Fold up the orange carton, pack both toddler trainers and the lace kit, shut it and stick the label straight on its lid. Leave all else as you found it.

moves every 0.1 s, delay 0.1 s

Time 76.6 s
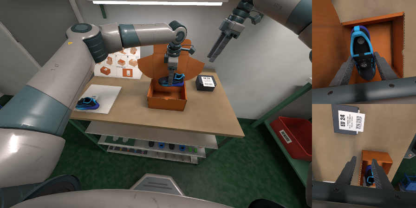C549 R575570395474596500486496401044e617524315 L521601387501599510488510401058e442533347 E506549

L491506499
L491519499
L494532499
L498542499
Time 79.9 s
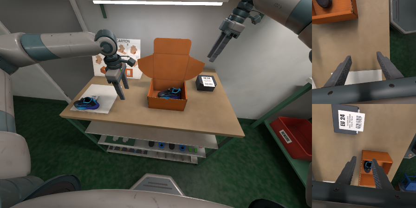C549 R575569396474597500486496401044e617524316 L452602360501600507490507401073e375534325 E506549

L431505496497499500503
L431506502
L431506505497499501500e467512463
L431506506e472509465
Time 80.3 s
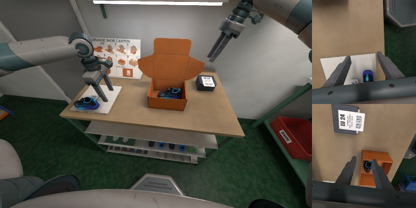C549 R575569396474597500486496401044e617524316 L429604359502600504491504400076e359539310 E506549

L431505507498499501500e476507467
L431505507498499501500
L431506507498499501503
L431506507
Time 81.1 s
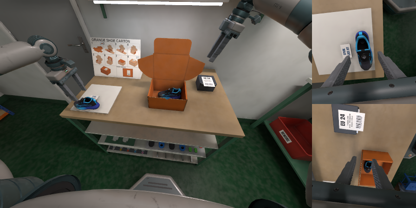C549 R575569396474597500486496401044e618524316 L386609364501600500492500400079e345545289 E506549

hold
L501499499
hold
L499507498
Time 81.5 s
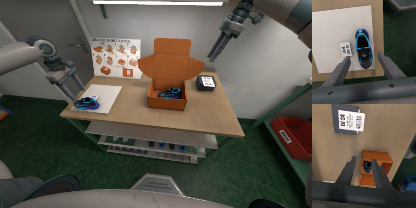C549 R575569396474597500486496401044e617524316 L385609364500600500492500400079e344545288 E506549

L498523498
L498538498e501509503
L498546499e501510503
L500543499e502509505
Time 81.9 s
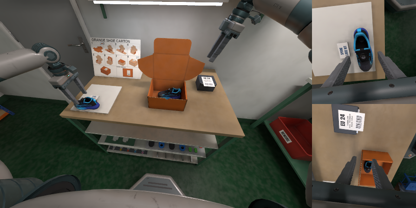C549 R575569396474597500486496401044e617524316 L384617364500600500492500400079e344547288 E506549

L500534499
L501521499
L501510499
hold
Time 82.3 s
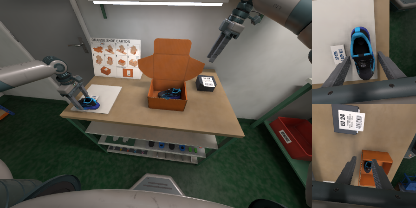C549 R575570396474597500486496401044e618524316 L384629363500600500492500400079e344550288 E506549

hold
L501499499500500500460
L500498499500500500460
L500498499500500500460
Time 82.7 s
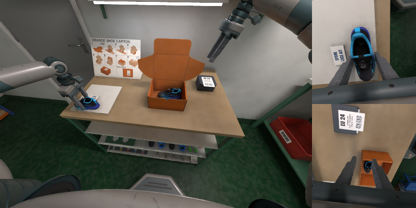C549 R575570396474597500486496401044e617524316 L384630364500600500492500400057e344550289 E506549

L500498499500500500490
L501498499500500500490
L501498499500500500490
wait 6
L502498498
hold
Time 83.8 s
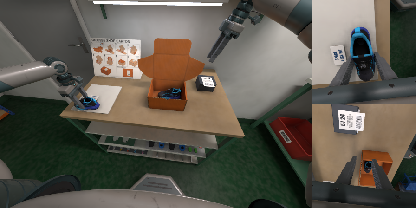C549 R575570396474597500486496401044e617524316 L384630364500600500492500400057e344550289 E506549

L502498499
hold
hold
L501474499
L502451498
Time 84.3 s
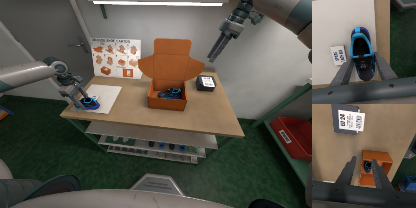C549 R575570396474597500486496401044e617524316 L384630364500600500492500400057e344550289 E506549

L508432498
L517431496e505481508
L534444495e510481517
L550459493e515481525
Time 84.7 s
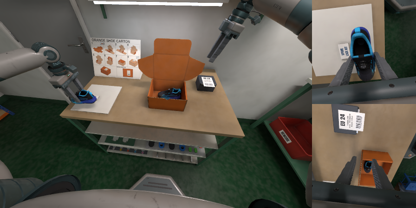C549 R575570396474597500486496401044e618524316 L386612363501600501493501400057e344546288 E506549

L563477491e519485531
L570487490e522486534
L572494490500501500500
L573496490
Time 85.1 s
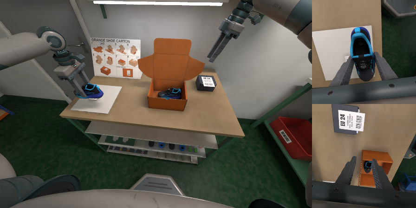C549 R575569396474597500486496401044e617524316 L405601361500600500493500400057e349540297 E506549

L574496490
L573496490500501499500
L573496492e542489544
L573497495e548487545
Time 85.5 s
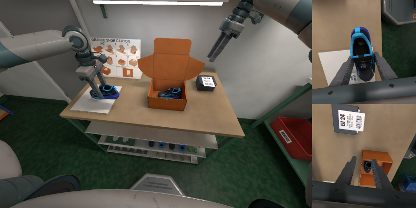C549 R575569396474597500486496401044e617524316 L429600358499600501492501400057e359537310 E506549

L573498499499501499500
L573498504
L572499508500502499500
L572500511e563495539
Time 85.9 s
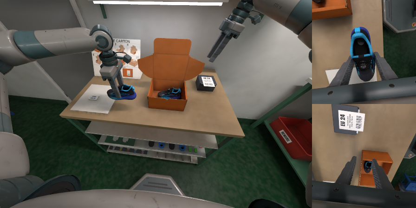C549 R575569396474597500486496401044e617524316 L454599358500600500491500400057e376533325 E506549

L572500512e565494535
L571500513501501500500
L571500513
L571500513
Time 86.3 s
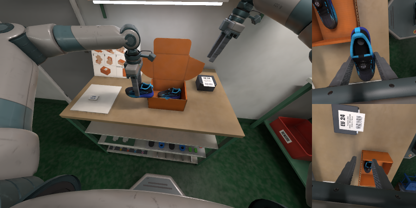C549 R575569396474597500486496401044e617524316 L478600362499600500489499401057e397530337 E506549

L571500513e570501520
L571500513e571502516
L570500514e571503512
L566500513e568504508
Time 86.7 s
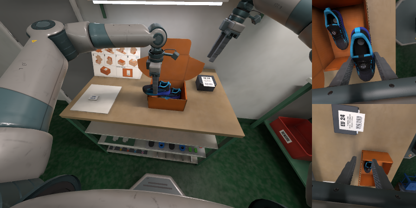C549 R575569395474597500486496401044e617524316 L502600367499600499489499401057e421530344 E506549

L547500509e548504504
Le524502501
hold
L498498500
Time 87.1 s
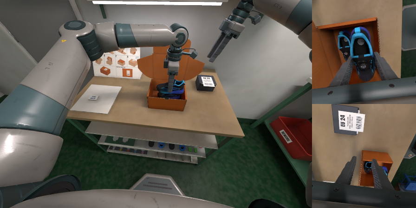C549 R575570395474596500486496401044e616524315 L520601370499600500489500401057e438531346 E506549

hold
hold
L497502500500496500500
L494507500500492500500
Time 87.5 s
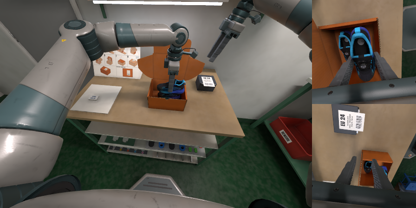C549 R575569395474597500486496401044e617524316 L520600371500600500489500401057e439531346 E506549

L493520500
L495533499
L498543499
L501545499
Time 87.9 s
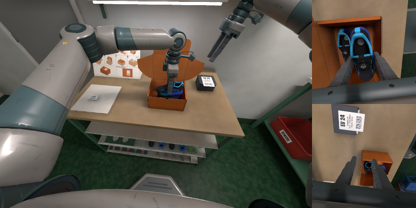C549 R575569395474596500486496401044e617524316 L519606371499600500496500400057e437534347 E506549

L503546498500500499500e504527503
L504544498
L503538498
L501530498500500500510
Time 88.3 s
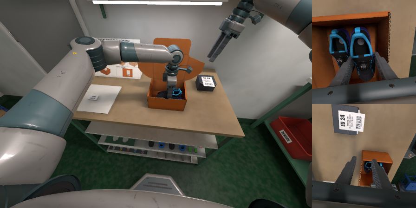C549 R575569395474596500486496401044e617524315 L520622371500600500496500400057e438543348 E506549

L499517499500500500509
hold
hold
hold
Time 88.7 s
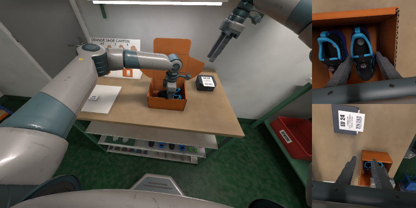C549 R575569395474596500486496401044e617524316 L520630371500600500496500400067e439548348 E506549

L499499499
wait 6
L497500499
hold
hold
hold
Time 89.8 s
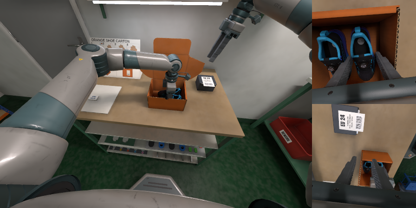C549 R575569395474596500486496401044e617524316 L520630371500600500496500400066e439548348 E506549

hold
L499475501
L499452503
L497432504e499462497
L491431504e495462496
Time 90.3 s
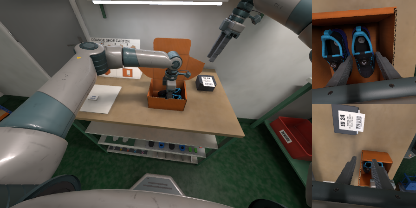C549 R575569395474596500486496401044e617524315 L520624371500600500496500400066e438545348 E506549

L474442504e479468495
L455459504500499500500e461478494
L438478503
L431490502500496500500
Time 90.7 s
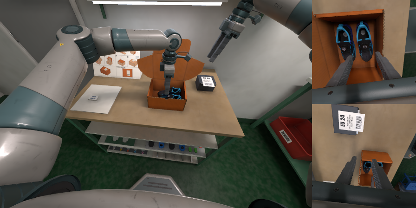C549 R575570395474596500486496401044e617524316 L513604373500600500496500400066e431533347 E506549

L428497501500489500500
L427500501500480500503e438501484
L427500501500474500500e440500481
L427500500499471501500e442500478
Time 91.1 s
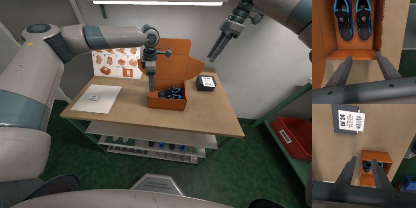C549 R575570395474597500486496401044e617524316 L490602374501600501507501400069e410532342 E506549

L428500501499470501500e446503477
L428501501499470501504e448505475
L428503502500470500500e450505473
L428505503500470500500e452506471
